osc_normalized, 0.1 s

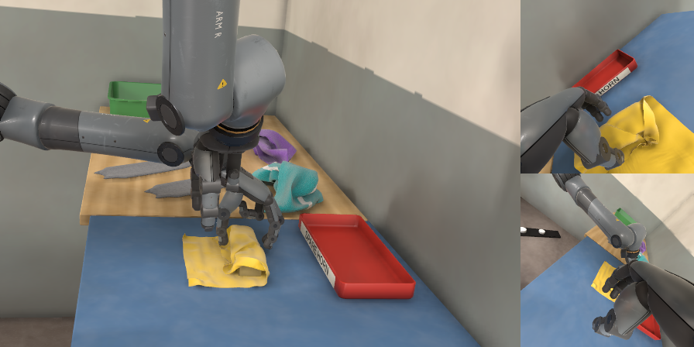R 446 -16 191, 0 1 -100, 25 97 1, 44, tips 17 16 124, 26 77 124, 6 77 124, -13 40 67. L 601 203 43, 0 0 -100, -98 22 0, 61, tips 17 -8 124, 27 -85 125, 6 -86 125, -13 -40 67. Camera 183 -753 494, 39 87 -30, 92 -38 10

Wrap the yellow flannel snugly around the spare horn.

[0.000, 0.000, 0.000, 0.000, 0.000, 0.000, 0.08, 0.000, 0.000, 0.000, 0.000, 0.000, 0.000, 0.000, 0.000, 0.000, 0.000, 0.000, 0.000, -0.020, 0.013, 0.063, 0.002, -0.002, -0.068, -0.26, 0.000, 0.000, 0.000, 0.000, 0.000, 0.000, 0.000, 0.000, 0.000, 0.000, 0.000, 0.000]
